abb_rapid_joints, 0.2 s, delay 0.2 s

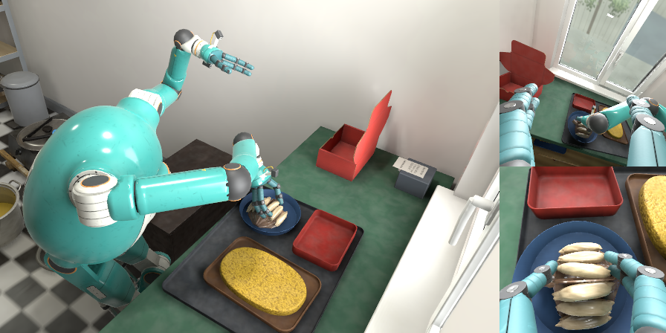R joints 120 13 -91 82 -112 100 35, 513 64 53, 48 -37 -80, -52 -85 9, 71, tips 0 -46 146, 12 39 147, -12 46 147. L joints 15 69 76 138 -76 72 -53, 363 322 410, 85 -49 -18, -42 -84 34, 126, tips 0 75 145, 12 -74 147, -12 -74 147. Torso joints 402. Base. Camera 439 -921 986, -1 79 -62, 100 6 6
T_ROB_R: MoveAbsJ [119.7,13.1,-90.6,82.4,-111.7,99.6,34.6], vmax, fine, tool0;
T_ROB_R: g_MoveTo 71.5;
T_ROB_R: Set_thumb [0.0,-45.9,145.8];
T_ROB_R: Set_index [11.5,39.2,146.7];
T_ROB_R: Set_middle [-11.5,46.2,146.8];
T_ROB_L: MoveAbsJ [15.1,68.8,75.9,138.5,-76.4,71.8,-53.3], vmax, fine, tool0;
T_ROB_L: g_MoveTo 126.1;
T_ROB_L: Set_thumb [0.0,75.1,145.4];
T_ROB_L: Set_index [11.5,-74.1,146.5];
T_ROB_L: Set_middle [-11.5,-74.1,146.5];
Set_torso [401.8];
Set_base [0.0,0.0,0.0];

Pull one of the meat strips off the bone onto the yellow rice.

T_ROB_R: MoveAbsJ [120.0,13.3,-90.4,82.5,-111.5,99.8,34.6], vmax, fine, tool0;
T_ROB_R: g_MoveTo 53.4;
T_ROB_R: Set_thumb [0.0,-41.5,145.8];
T_ROB_R: Set_index [11.5,36.5,146.7];
T_ROB_R: Set_middle [-11.5,42.6,146.8];
Set_base [-0.1,0.0,0.0];
